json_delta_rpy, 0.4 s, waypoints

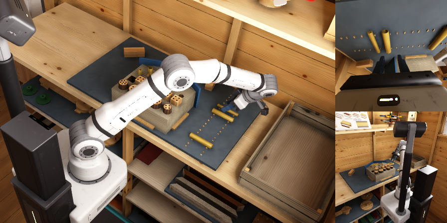R 570 -291 978, -1 56 -83, -100 -2 0, 36. Base. Camera -523 -658 2049, 60 36 -71, 58 -81 9

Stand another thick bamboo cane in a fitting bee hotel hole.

{"arm": {"position": {"x": 10.9, "y": -34.4, "z": -40.2}, "rotation": {"roll": 11.0, "pitch": 0.1, "yaw": -0.2}}, "base": {"forward": -0.2, "left": 0.0, "turn_left": 0.0}}
